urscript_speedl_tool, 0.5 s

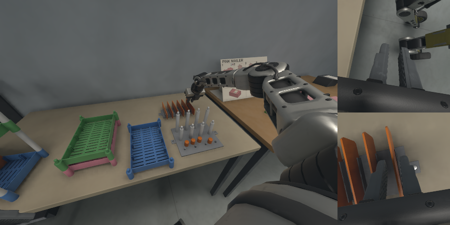R 145 400 658, -12 88 45, 97 0 25, 20. L -294 314 40, 55 82 15, 26 0 -97, 16. Base. Head -30 37. Camera 470, 0 61 80, 100 0 0

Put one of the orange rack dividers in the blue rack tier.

speedl(in_tool([-0.031, 0.000, 0.050, 0.00, 0.00, 0.00]), a=5) # right
rq_move(209) # right
speedl(in_tool([0.000, 0.000, 0.000, 0.00, 0.00, 0.00]), a=5) # left
rq_move(219) # left
set_base([0.000, 0.000, 0.000])
set_head([0.00, 0.00])
